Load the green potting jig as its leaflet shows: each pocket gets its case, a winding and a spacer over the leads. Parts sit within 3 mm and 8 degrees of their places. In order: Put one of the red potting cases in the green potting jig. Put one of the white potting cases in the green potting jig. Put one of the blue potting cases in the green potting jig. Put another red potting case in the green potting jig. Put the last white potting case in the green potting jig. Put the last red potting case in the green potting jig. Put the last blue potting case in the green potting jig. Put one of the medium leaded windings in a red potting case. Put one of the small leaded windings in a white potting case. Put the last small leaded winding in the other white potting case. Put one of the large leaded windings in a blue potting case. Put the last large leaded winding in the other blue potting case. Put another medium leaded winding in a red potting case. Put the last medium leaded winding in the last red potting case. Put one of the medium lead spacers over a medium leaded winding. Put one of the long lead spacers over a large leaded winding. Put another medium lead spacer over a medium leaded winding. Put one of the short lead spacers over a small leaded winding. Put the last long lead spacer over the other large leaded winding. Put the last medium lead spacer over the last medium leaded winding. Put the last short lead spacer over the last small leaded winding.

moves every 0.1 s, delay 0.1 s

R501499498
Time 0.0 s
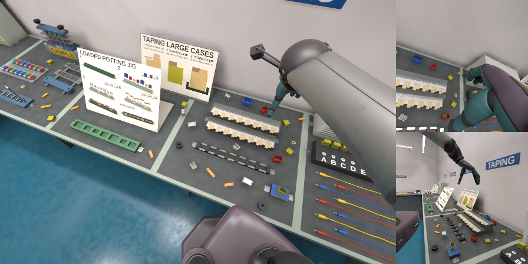C559 R563601338500600500568500573096t515488623i521606624m504606625r487607622l472604602e549525230 E543559

Rm500498500
Ri498500500m500481499r500489501l500498501
R500500499i496500500m500456485r500458494l502476507
Ri495500500m502446462r502437467l506446496
Rm502461457r503451448l507440468
Ri498500500m502484470r502479458l505463455
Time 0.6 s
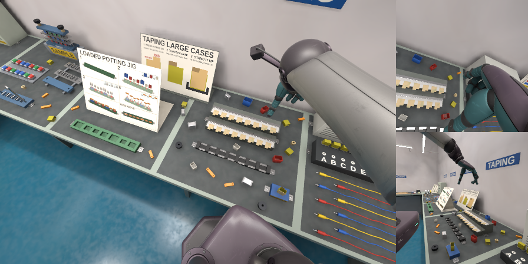C559 R563601338500600500568500573076t515488623i517605624m505552598r489549601l476561605e549525230 E543559

Rl501490466
Rm500499494
Rt500501500i500499500m500500496r500501495l500501494
R503504503500497500500t500512501i500489501m500500497
R506512510500493500500t500515501i500487501
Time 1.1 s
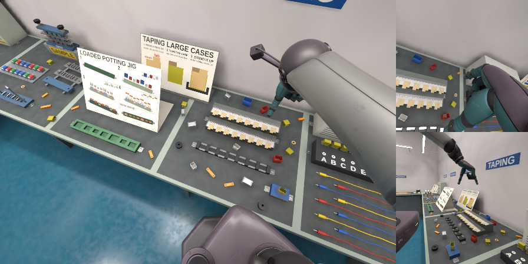C559 R563601338500600500568500573070t515489623i515604624m506544575r490540568l478539561e549525231 E543559

R511524520500486500500t500514501i500485501r500500499
R515534530500479500500t500513500i500486500
R518543537501474500500t500514500i500487500
R520548543501471500500t500513500i500488500
R521551545501469501500t500511500i500493500
